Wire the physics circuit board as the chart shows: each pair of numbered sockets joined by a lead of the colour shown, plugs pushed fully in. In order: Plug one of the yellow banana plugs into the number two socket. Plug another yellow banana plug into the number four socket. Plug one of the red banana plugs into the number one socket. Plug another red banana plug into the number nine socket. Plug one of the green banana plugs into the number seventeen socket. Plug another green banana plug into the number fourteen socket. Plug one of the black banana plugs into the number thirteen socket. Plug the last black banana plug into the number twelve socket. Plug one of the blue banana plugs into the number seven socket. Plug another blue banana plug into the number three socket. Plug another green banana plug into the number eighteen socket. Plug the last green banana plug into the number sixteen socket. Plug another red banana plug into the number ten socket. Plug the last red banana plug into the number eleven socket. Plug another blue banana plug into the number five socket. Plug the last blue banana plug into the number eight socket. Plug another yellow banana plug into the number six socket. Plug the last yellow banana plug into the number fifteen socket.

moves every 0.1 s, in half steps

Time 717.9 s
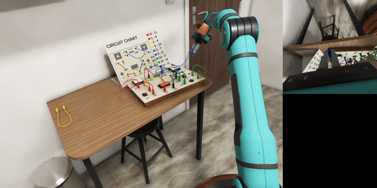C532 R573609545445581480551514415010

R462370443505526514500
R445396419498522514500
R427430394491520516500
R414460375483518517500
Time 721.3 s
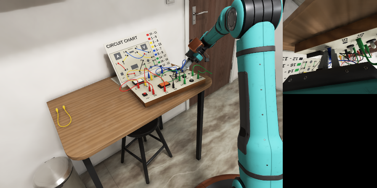C532 R546624506427565480526500403010

hold
R498494496500500500510
hold
hold
hold
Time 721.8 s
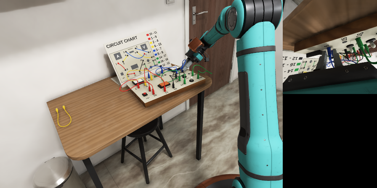C532 R546623506427565480526500403020

R502494500
R518476505
R538452509
R558418514
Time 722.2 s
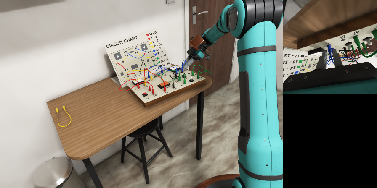C532 R550619507427565480526500403020

R567392516500500498500
R564374514505500484500
R552368512509500468500
R540368509514500448500
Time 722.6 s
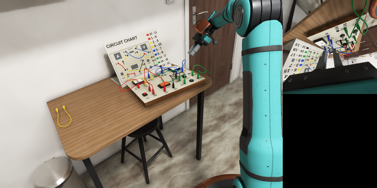C532 R560598509434573482526500403020

R534374509517500436500
R528390506516500440500
R522412505513500454500
R514444503508500471500
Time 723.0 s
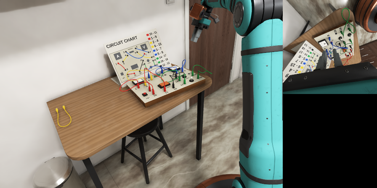C532 R565581511461591489526500403020

hold
hold
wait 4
R497498496
hold
